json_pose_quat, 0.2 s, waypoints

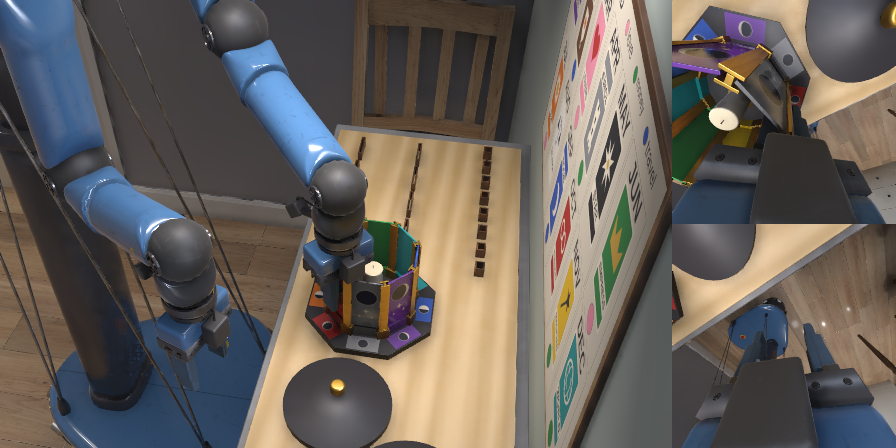R 309 -410 116, 0 0 -100, -34 -94 0, 54. L 465 -229 82, -1 0 -100, -71 -71 0, 18. Base. Camera 609 -1004 989, -13 71 -69, 98 18 0
{"right": {"position": [0.309, -0.410, 0.116], "rotation": [0.000, -0.985, 0.171, -0.001], "gripper": 0.054}, "left": {"position": [0.465, -0.229, 0.082], "rotation": [0.001, -0.924, 0.383, 0.003], "gripper": 0.018}, "base": [0.000, 0.000, 0.000]}

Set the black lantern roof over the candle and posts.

{"right": {"position": [0.344, -0.404, 0.114], "rotation": [0.002, -0.989, 0.149, -0.019], "gripper": 0.046}, "left": {"position": [0.465, -0.229, 0.121]}}
